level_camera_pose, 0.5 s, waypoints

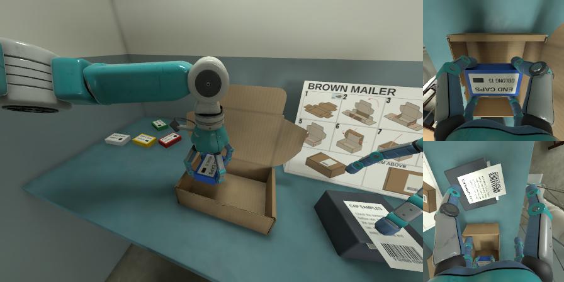R 276 179 109, -1 100 0, -92 -1 -39, 126, tips 0 -73 123, 73 0 123, 0 72 123, -72 0 123. L -3 265 264, 1 100 0, -43 1 90, 77, tips 0 47 123, 45 0 123, 0 -44 123, -43 0 123. Base. Head 21 35. Camera 1141, 0 57 82, 100 0 0
R569545277499600500408499461126t500500500i500500500m500500500r500500500 L499566316501600500457501590077t500500500i500500500m500500500r500500500 B500500500 E500500

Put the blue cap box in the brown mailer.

Ri501500500m500499500 L499583316501600500457501590062t500493499i484504498m505513498r508504499
